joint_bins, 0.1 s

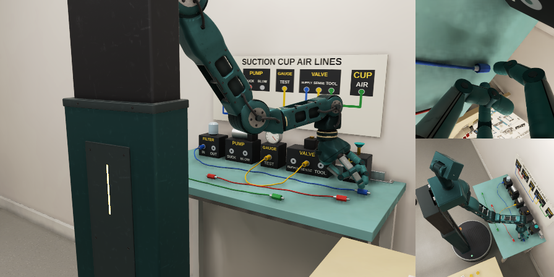R joints 36 27 74 -2 -100 58, 436 -364 29, -5 -66 -75, -5 -74 67, 35, tips 0 29 107, 20 12 152, -20 12 152. Torso joints 639. Base. Camera -672 -518 376, 84 50 -20, 51 -86 0

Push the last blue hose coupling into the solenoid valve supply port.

128 128 123 128 132 128 60 128 128 128 128 128 128 128 128 128 128 128 128 128
